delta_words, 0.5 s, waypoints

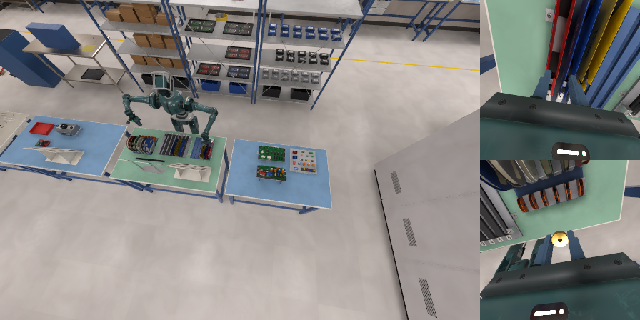R -1226 1583 1208, 0 100 0, -99 0 16, 29. L -397 1700 985, 0 100 -2, -99 0 14, 34. Base. Camera 1799, 0 91 42, 100 0 0

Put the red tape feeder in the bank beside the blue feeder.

R right 0 close 29 L right 17 down 1 near 2 tipaway 0 B500500500
